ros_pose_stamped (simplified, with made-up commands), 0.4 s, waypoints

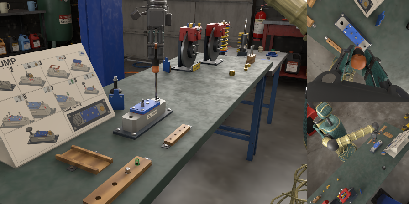R 699 150 249, 1 0 -100, 34 -94 1, 31. Camera 326 1094 453, 35 -87 -36, -93 -38 0
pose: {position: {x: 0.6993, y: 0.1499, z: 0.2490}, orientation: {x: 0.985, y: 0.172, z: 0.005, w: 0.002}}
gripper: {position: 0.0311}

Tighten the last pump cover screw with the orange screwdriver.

pose: {position: {x: 0.6974, y: 0.1503, z: 0.2488}, orientation: {x: 0.824, y: 0.566, z: 0.001, w: 0.000}}
gripper: {position: 0.0229}
